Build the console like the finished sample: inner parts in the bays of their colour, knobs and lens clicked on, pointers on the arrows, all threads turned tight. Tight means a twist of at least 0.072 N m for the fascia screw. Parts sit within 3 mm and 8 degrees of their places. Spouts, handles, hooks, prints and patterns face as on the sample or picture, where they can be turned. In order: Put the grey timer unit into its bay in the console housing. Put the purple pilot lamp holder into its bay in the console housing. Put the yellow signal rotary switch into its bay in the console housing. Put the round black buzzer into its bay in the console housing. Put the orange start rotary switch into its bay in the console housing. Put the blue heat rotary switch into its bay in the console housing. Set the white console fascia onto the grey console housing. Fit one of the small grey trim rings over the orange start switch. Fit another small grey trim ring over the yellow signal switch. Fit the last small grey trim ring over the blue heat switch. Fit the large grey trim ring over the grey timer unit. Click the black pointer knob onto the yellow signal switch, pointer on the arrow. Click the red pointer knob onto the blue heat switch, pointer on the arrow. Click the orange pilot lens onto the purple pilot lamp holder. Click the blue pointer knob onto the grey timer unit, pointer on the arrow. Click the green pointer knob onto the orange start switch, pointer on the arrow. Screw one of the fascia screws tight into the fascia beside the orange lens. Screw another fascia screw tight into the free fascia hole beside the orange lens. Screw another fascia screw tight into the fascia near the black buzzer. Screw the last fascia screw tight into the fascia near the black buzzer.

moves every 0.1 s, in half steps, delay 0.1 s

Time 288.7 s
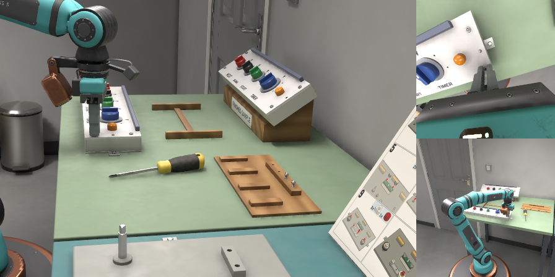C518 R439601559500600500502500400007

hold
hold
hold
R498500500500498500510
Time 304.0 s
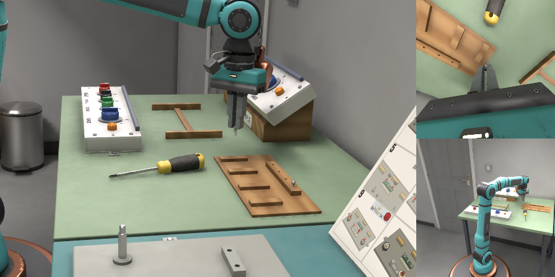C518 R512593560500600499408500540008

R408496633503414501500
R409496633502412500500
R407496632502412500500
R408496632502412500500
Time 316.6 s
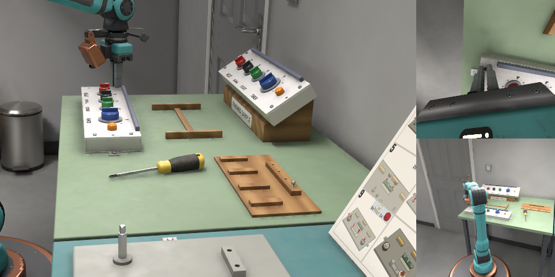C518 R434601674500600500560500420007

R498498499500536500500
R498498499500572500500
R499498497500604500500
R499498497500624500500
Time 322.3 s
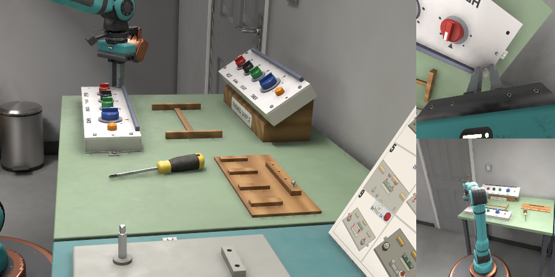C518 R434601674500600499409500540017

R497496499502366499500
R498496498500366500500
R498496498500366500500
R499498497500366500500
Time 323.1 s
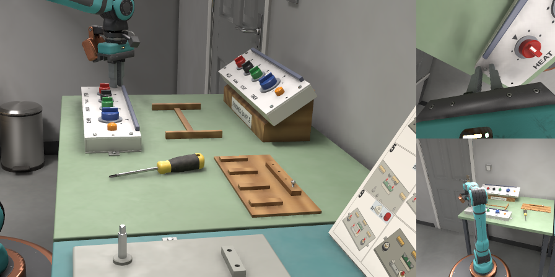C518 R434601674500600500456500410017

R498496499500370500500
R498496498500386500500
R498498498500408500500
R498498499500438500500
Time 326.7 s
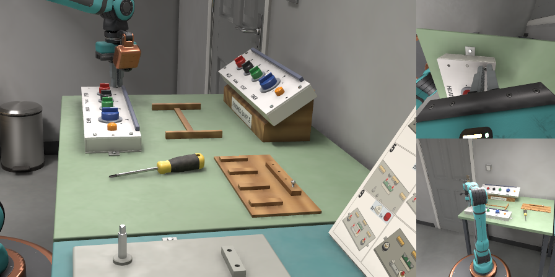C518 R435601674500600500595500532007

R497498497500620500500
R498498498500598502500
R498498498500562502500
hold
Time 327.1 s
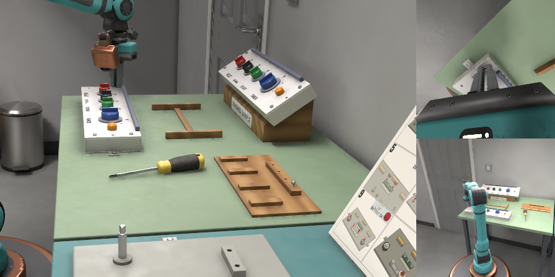C518 R434601674500600500593500464007

hold
hold
hold
R497498499500500500510
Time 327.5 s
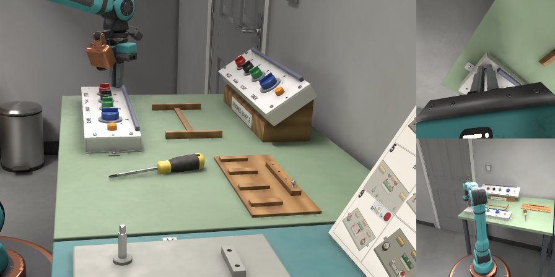C518 R434601674500600500590500457007

hold
hold
R499498498
R499498498502482499500
R499498498502450499500
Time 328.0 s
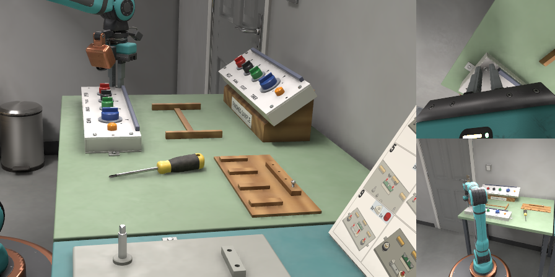C518 R434601674500600500590500457017

R497498497500414500500
R497498497500388500500
R498498498500374500500
R498496498500368500500
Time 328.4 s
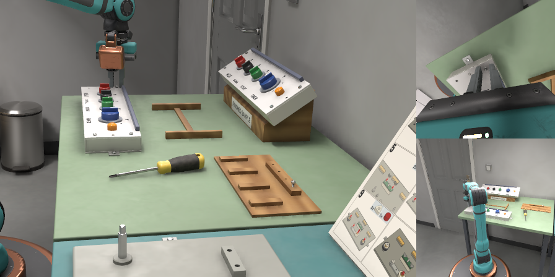C518 R434602674500600500598500517017

R498496500500366498500
R498496499501364498500
R498498499501364498500
R499498499500364500500
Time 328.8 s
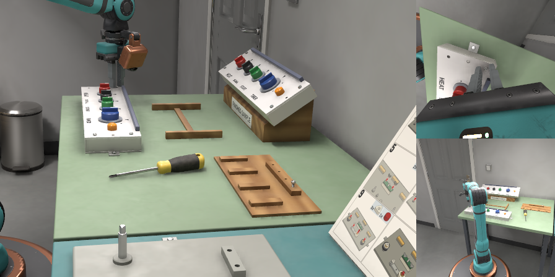C518 R434601674500600500554500584017

R499498498500366500500
R499496498500366500500
R498496498500366500500
R498496498500366500500
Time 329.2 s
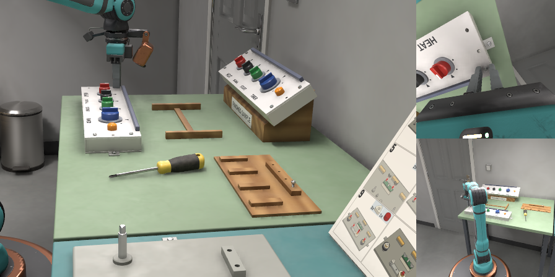C518 R435601674500600500486500599017

R497498497502366500500
R499498497502364501500
R498498499502364501500
R499498498500364500500
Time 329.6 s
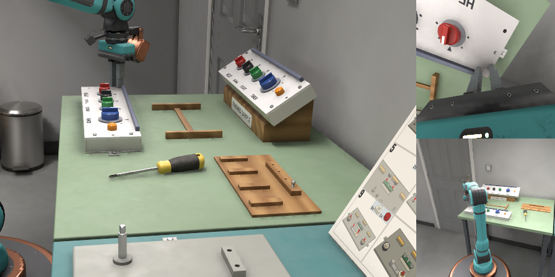C518 R435601674500600500418500557017

R497498499500366500500
R498496499500366500500
R498496498500366500500
R498496498500366500500
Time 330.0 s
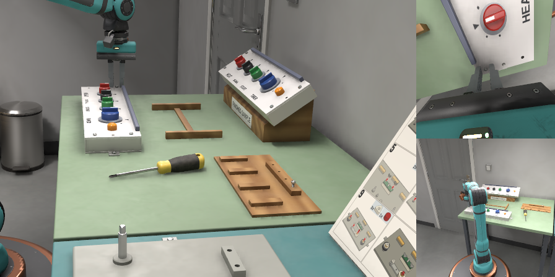C518 R435601674500600500405500468017

R499498497502366501500
R498498499502366501500
R499498499500364500500
R497498500500364500500
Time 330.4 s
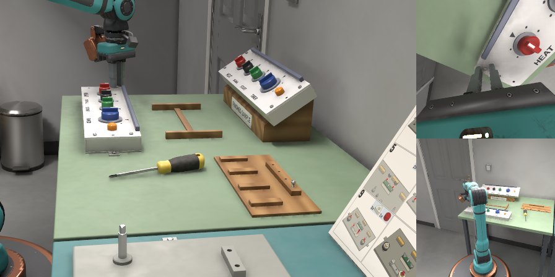C518 R435601674500600500458500409017

R497496499500364500500
R498496498500372500500
R498496498500388500500
R498498498500412500500
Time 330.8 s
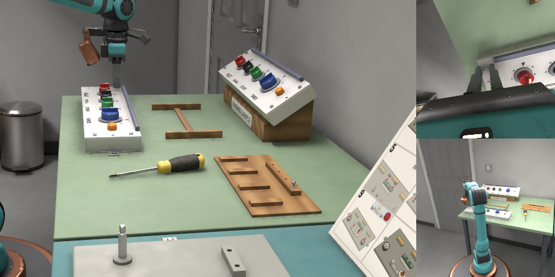C518 R434601674500600500535500406017

R498498499500440500500
R498498499500466500483
R498498499500484500500
hold
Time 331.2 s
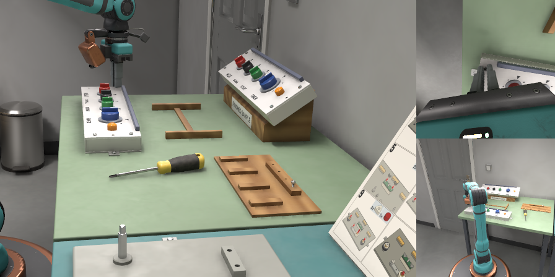C518 R434601674499600500560500420008

hold
R498498499498514499500
R498498499498544499500
R500498497498580499500
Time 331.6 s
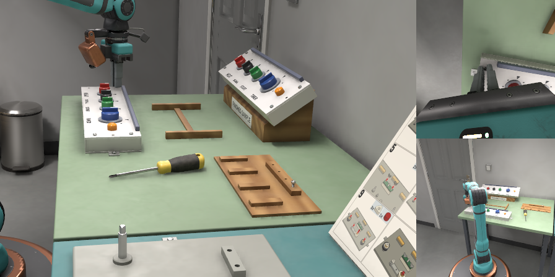C518 R434601674500600500553500415008

R499498497501610498500
R499498497501626498500
R499498498500634498500
R498498498500636500500
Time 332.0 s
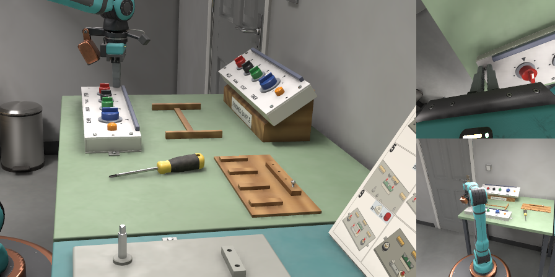C518 R434601674500600500495500400008

R497498496500636500500
R499498496500636500500
R498498497500638500500
R499498496500638500500
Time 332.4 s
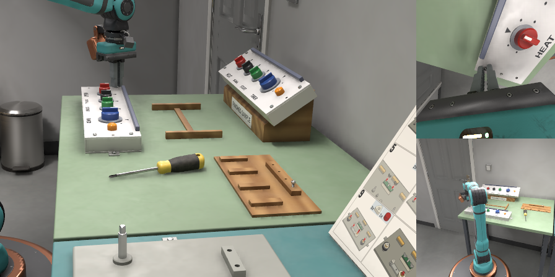C518 R434601674500600500423500436008

R498498496498638499500
R499498497498636499500
R499498496498636500500
R498498496500636498500
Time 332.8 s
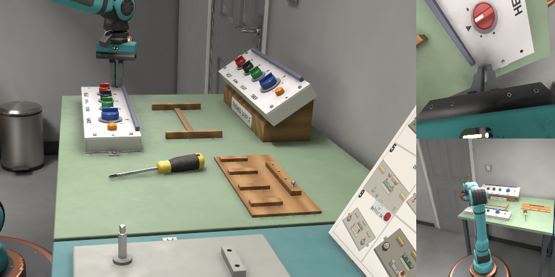C518 R435601674499600500403499524008

R497498497500638498500
R498498496499638498500
R498498497500636500500
R498498496500636500500
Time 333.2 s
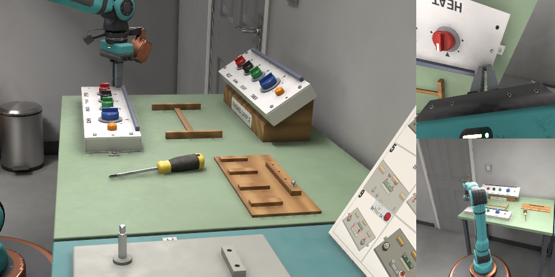C518 R435601674500600500453500588008

R497498496500636500500
R497498497498638499500
R498498498498636500500
R497498496498636500500
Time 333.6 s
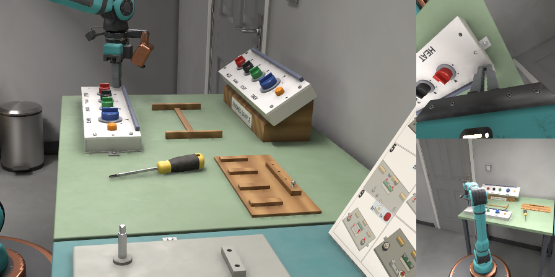C518 R435601674500600501523499597008

R497498497500636500500
R498498497500636500500
R497498497500636500500
R497498498499636502500
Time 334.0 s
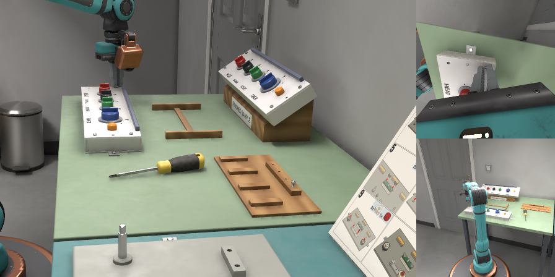C518 R435601674501600500587499549008

R497498497499634502500
R498498498500618502500
R498498498500594500500
R498498498500558500500
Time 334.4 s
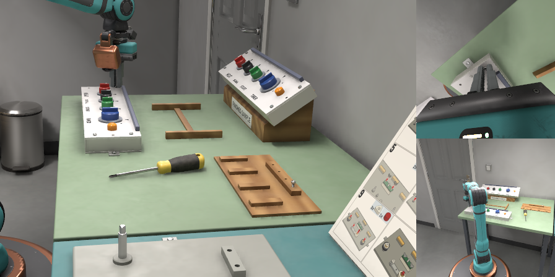C518 R434601674500600500595500468008

hold
hold
hold
R499498498500500500510
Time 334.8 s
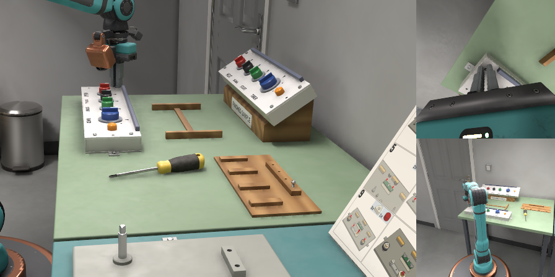C518 R434601674500600500590500457008

hold
hold
R497498499500480500500
R496498497500450500500
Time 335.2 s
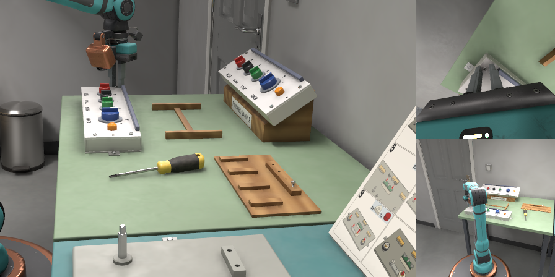C518 R435601674500600500591500459018

R497498497500414500500
R497498499500388500500
R498498498500374500500
R498498500500368500500
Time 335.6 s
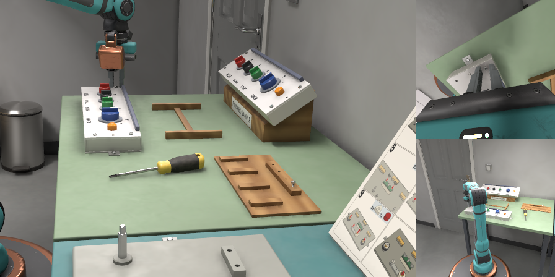C518 R434602674500600500598500518018

R498496498500368500500
R499496497500366500500
R498496499500366500500
R499498499501366499500
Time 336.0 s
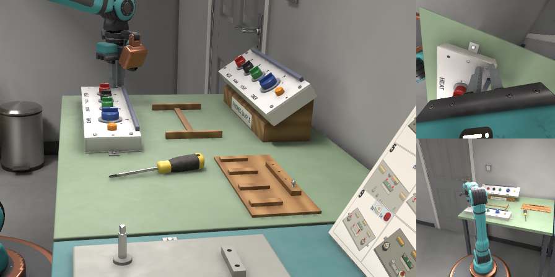C518 R435601674500600499555501584018

R497498499502368499500
R497498499502368499500
R498498498500366500500
R498498498500366500500
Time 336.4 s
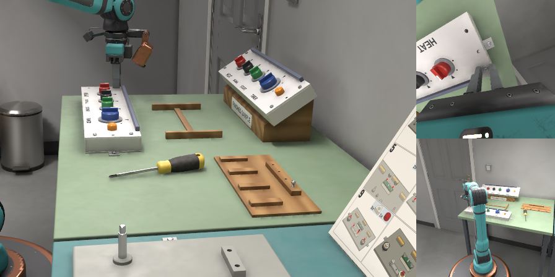C518 R434601674500600500487500599018

R499498498500366500500
R499496497500368500500
R498496499500378500500
R499496499500396500500
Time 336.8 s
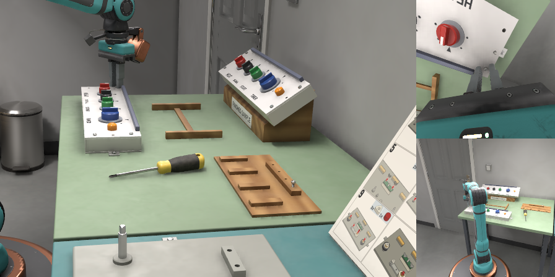C518 R435601674500600500414500552018

R497498499501424502500
R497498499500450500482
R498498499500474500500
hold
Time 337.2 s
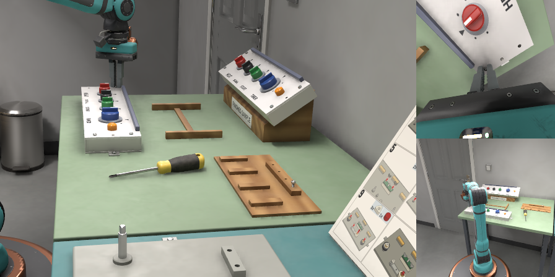C518 R435601674500600500401500516007

hold
hold
R498498498500520500500
R498498498500552500500
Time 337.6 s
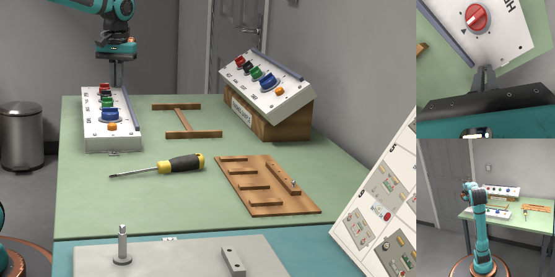C518 R435601674500600500401500516007

R498498498500588500500
R498498499500614500500
R499498498500628500500
R499498498502634499500
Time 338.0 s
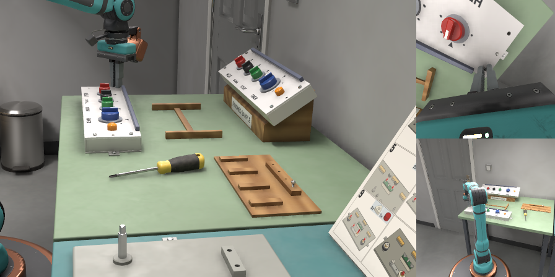C518 R434601674500600500430500571007

R499498499501636499500
R499498497501636498500
R499498497500636500500
R498498498500636500500
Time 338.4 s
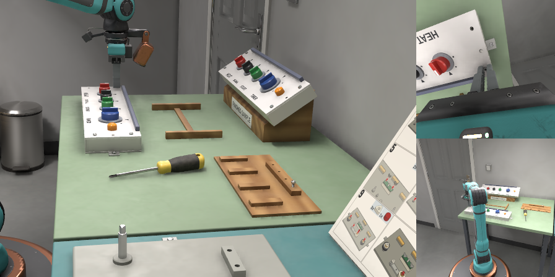C518 R434601674500600500505500600007

R498498498498636500500
R499498496498636501500
R498498496498636501500
R498498497500638500500
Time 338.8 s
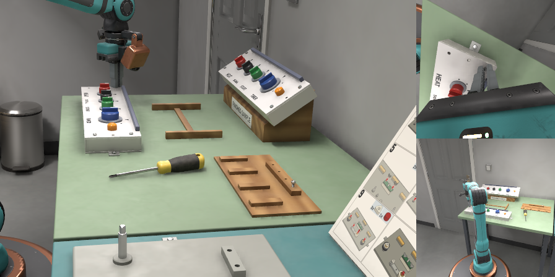C518 R434602674500600500570500571007

R498498496498626499500
R496498498500608500500
R498498499499574502500
R498498500500540502500
